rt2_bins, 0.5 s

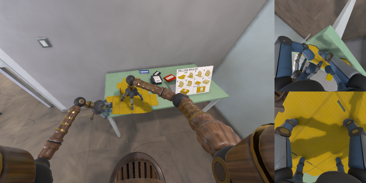R 696 17 18, 0 0 -100, 100 1 0, 195, tips 0 -109 179, 109 0 179, 0 109 179, -109 0 179. L 582 231 17, 13 -66 -74, -13 73 -68, 17, tips 0 3 180, 34 0 132, 0 -34 132, -34 0 132. Base. Camera 109 -2 817, 66 -4 -75, -6 -100 0

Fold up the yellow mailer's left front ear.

0 128 128 128 128 128 128 15 128 128 128 129 128 127 128 128 128 127 128 128 128 118 153 128 128 128 240 128 127 127 128 128 128 128 128 128 128 128 128 128 128 128
